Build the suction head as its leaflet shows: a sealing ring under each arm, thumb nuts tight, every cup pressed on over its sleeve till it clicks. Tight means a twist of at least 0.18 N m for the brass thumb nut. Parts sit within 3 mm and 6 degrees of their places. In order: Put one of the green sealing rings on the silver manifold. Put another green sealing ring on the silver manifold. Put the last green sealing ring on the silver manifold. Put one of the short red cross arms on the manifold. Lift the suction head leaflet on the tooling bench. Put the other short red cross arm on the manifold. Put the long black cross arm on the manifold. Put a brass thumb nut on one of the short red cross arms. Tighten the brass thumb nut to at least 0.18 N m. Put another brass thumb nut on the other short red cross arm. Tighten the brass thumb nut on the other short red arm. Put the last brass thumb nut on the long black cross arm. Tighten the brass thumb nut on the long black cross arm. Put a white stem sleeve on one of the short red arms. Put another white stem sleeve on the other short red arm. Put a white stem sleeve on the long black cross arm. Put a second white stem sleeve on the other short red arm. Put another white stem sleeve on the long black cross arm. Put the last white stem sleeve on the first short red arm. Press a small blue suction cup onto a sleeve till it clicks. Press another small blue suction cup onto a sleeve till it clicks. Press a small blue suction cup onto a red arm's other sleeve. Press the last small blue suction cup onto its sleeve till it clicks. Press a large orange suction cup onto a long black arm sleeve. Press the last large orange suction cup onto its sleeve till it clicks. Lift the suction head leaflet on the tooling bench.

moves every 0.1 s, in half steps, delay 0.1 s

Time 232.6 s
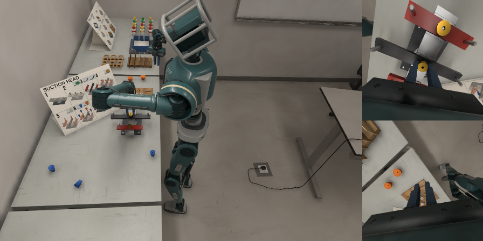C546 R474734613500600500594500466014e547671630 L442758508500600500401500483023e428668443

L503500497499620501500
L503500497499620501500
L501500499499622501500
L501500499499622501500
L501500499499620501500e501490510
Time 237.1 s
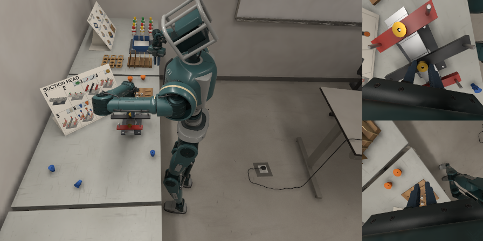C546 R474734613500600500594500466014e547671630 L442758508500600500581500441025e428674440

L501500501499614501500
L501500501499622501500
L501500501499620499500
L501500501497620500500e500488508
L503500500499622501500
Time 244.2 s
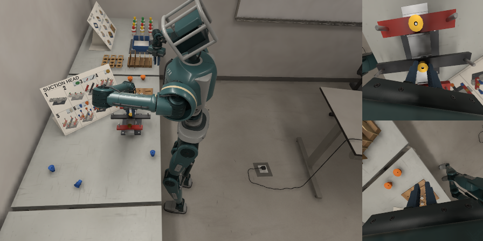C546 R474734613500600500594500466014e547672630 L442759508500600500408500539024e428667444

L501500499499620499500
L501500499500620500500
L501500499499620501500e501488507
L501500499499620501500
L501500499497620500500
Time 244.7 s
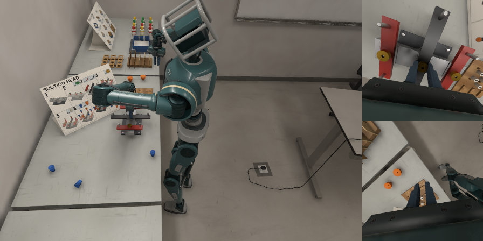C546 R474734613500600500594500466014e547671630 L442759508500600500494500600024e428665445

L500500497497620500500
L500500497497620500500
L499500499499622501500e501490507
L500500500499622501500
L500500500499604501510
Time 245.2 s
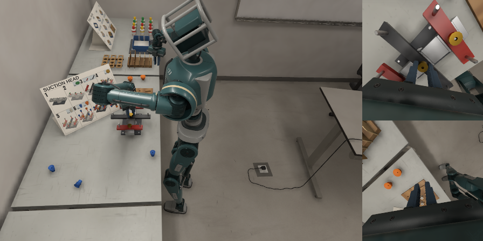C546 R474734613500600500594500466014e547671630 L442759508500600500581500559024e428663445

L500500500499522501509
L500500500500434500500
L500498500500390500500
L500500500500382500500e500500503
L500500500501382501500
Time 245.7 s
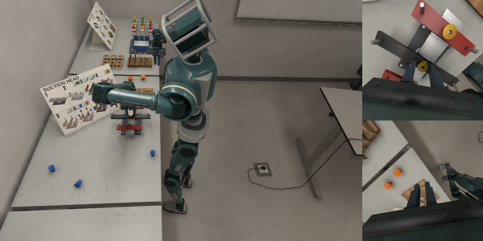C546 R474734613500600500594500466014e547671630 L442759507500600500586500551033e428664445

L500500500501382501500
L501500501501380499500
L501500501501380499500
L500500500501382501500e500502500
L500500500501382501500
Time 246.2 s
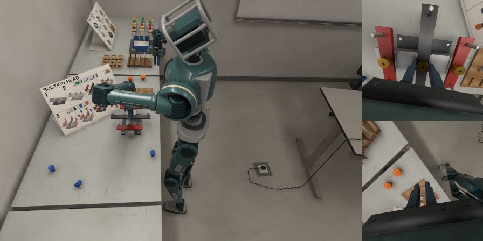C546 R474734613500600500594500466014e547671630 L442759508500600500493500600033e428666445

L500500500501382499500
L500500500501382499500
L499500501500380500500e500504500
L499500501501380501500
L499500501501382501500
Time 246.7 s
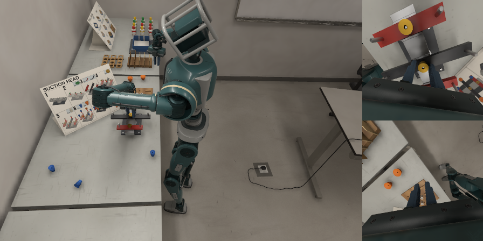C546 R474734613500600500594500466014e547671630 L442759508500600500408501539033e428667444

L500500500501382499500e500508497
L500500500501382499500
L500500500500382500500
L500500500500382500500
L499500499501380501500e500504497
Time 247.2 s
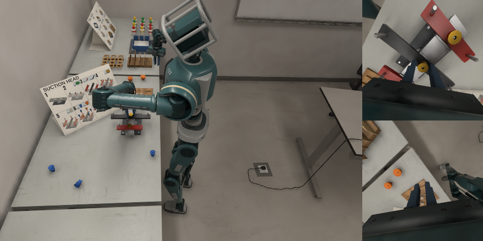C546 R474734613500600500594500466014e547671630 L442759508500600500423500437033e428669443

L499500499501380501500
L500500500500382500500
L500500500501382499500
L499500499501390499500e500506494
L500500500500430500500
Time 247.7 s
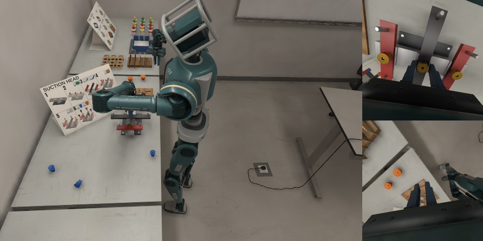C546 R474734613500600500594500466014e547671630 L442759508500600500522500402033e428672441

L500500500500474500500
hold
hold
L501500501500546500481
L501500501499592501500
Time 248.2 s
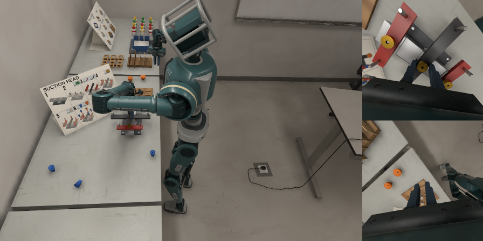C546 R474734613500600500594500466014e547671630 L442759508500600500551500414033e428672441

L500500500499610501500
L500500500500612500500
L500500500500612500500e501490510
L501500501499612501500
L501500501499612501500
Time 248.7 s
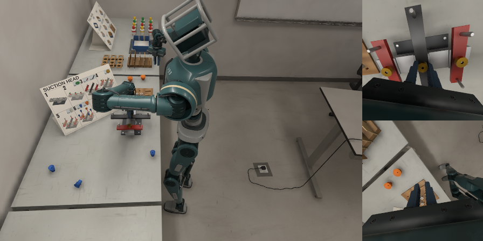C546 R474734613500600500594500466014e547671630 L442759508500600500460500409023e428670442

L501500501499612501500
L501500501499612501500e500490508
L501500501499612501500
L503500500499612501500
L503500500499608501500
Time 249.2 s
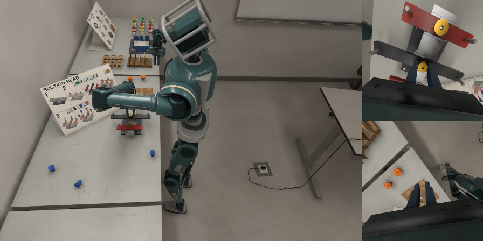C546 R474734613500600500594500466014e547671630 L442759508500600500401500488023e428668443

L503500500499592501500e501490510
L503500500499574501500
L503500500499564501500
L503500500499562501500
L503500500500562500500
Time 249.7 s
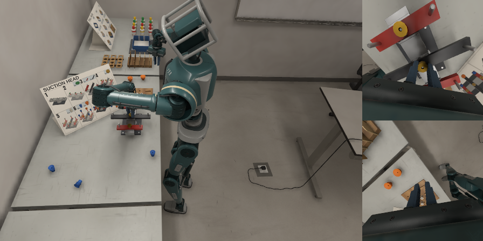C546 R474734613500600500594500466014e547672630 L442759508500600500422500563023e428666444

L503500500500564500500
L503500500500564500500
L503500500500562500500e500492503
L501500499499562501500
L501500499499562501500
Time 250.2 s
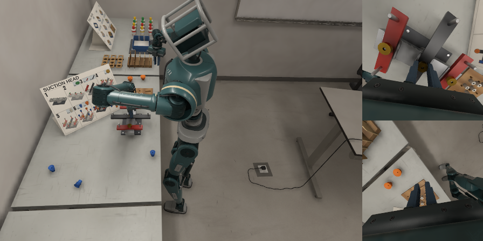C546 R474734613500600500594500466014e547671630 L442759508500600500469500595023e428665445

L501500499497562500500
L501500499497564500500
L501500499497564500500
L501500499497560500500
L501500499499546501500
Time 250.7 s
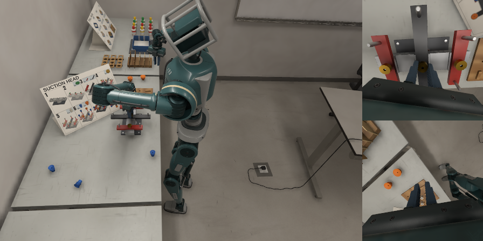C546 R474734613500600500594500466014e547671630 L442759508500600500521500598023e428665445

L500500500500482500500
hold
hold
hold
hold
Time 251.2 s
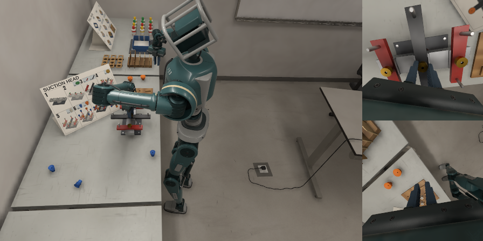C546 R474734613500600500594500466014e547671630 L442759508500600500530500595023e428665445

L500500500500506500500
L500500500500516500500
hold
L500500500500508500500
hold
hold
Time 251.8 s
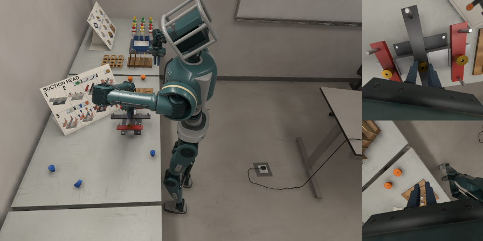C546 R474734613500600500594500466014e547671630 L442759508500600500536500593023e428665445

R492506494 L500500500500502500511
R482512487500498500511 L500498500
R466524477500496500500 L500490500
R452534466500494500500 L499478499
R434546453500488500500 L499462493
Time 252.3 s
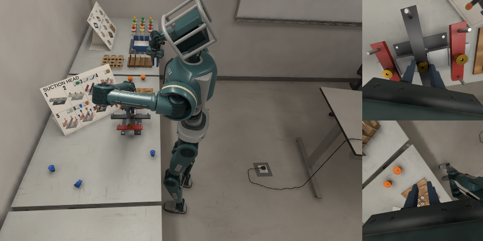C546 R470737610500600500595500467025e542672631 L442758508500600500537500593034e428665445

R418556443500482500500 L499450482
R410562438500478500500 L493452453e507460445
R408562436500478500500 L490458422e513462414
R412560438501480501500 L488468397e523468393
R418556440500482503500 L486478384
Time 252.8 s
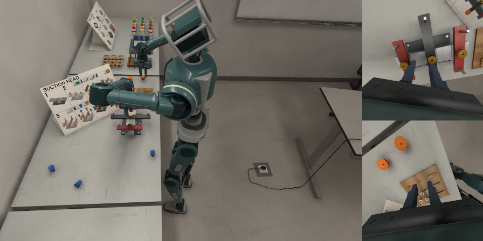C546 R449752595501600500599499483025e513679630 L440747498500600500537500593034e430656432

R432548452500486503500 L485480380
R448540465501492501500 L485482380e557506370
R468530479 L486482378e572524366
R483522489 L486482378e587540372
R493510496499500501500 L486482378e599540384
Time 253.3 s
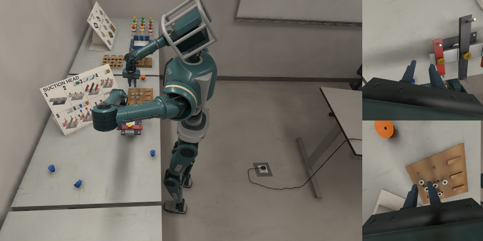C546 R433765584501600500600499493025e494686621 L437741467500600501537499593034e444656398

L486482378e608542398
L485482377e611546418
L485482377
L486484384
L488484394
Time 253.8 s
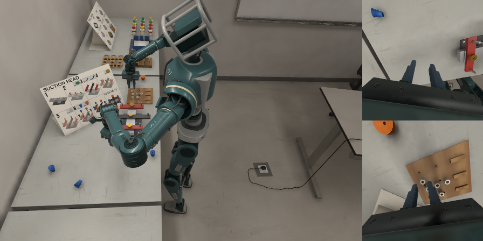C546 R432766583500600500600500494025e493687621 L433736435500600502537499593034e473667372

L489490412497500497500
L492496432
L494502455
L496504473
L496504487
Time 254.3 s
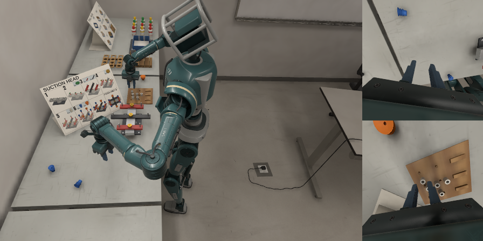C546 R432766583500600500600500493025e493687621 L431734414501600501537499593034e489674367

hold
L500500500
hold
R500502500
R500510500
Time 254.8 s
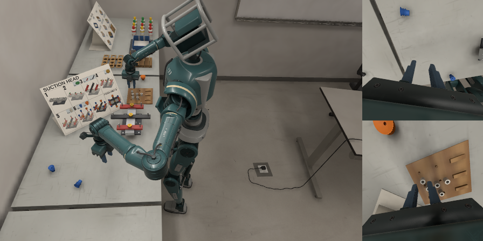C546 R432766583500600500600500493025e493687621 L430734413501600500537499593034e489674367

R500522497
R500530497500498500500
R500532497
R499528499e494506494
R499524499e490504493
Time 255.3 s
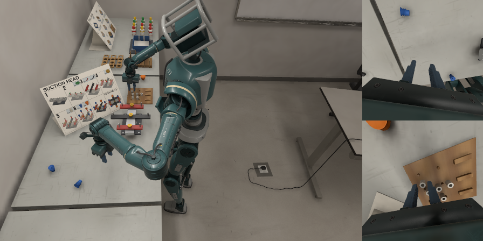C546 R432772583500600500600500494025e492690619 L430734413501600500537499593034e489674367

R500516500
R500510500500500500496
R500504500
R500502500500500500496
hold
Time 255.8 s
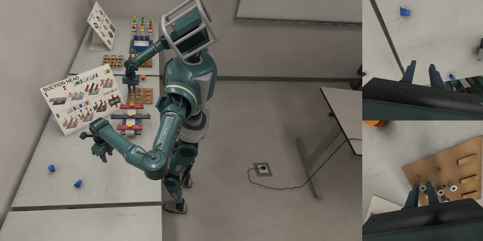C546 R432776583500600500600500494017e491691619 L430734413501600500537499593034e489674367

R500500500500500500496
hold
R500500500500500500496
R500498500
R500490500
R500474500
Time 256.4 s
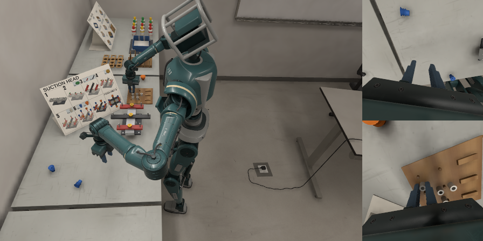C546 R432775583500600500600500494015e491691619 L430734413501600500537499593034e489674367

R500450497500502500500
R501428496500506500500
R503404492500514500500
R506386483500520500500
R509380466501526499500
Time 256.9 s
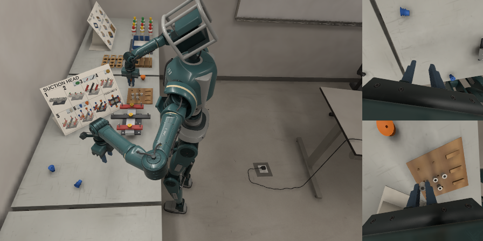C546 R432760581500600500599500489015e493685621 L430734413501600500537499593034e489674367

R513386448500528497500
R513414422499526499500
R510450400499526499500e448478470
R500492384500528497500e427498449
R488524380501528499500e420518433
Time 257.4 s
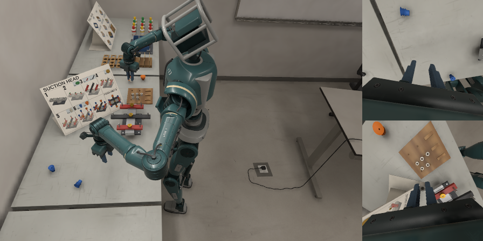C546 R435735562500600500593500463015e487676619 L430734413501600500537500593034e489674367

R473542383500526500500e421528423
R465544394499522501500e429528421
R465538414499514501500e446522432
R469532435499508501500
R479526459
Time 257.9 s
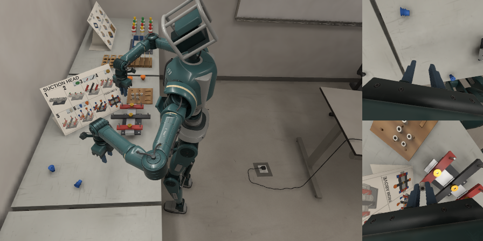C546 R427744534501600501584500446015e468682599 L430734412501600500537499593034e489674367

R487520479
R494510492
hold
hold
hold
R499504499
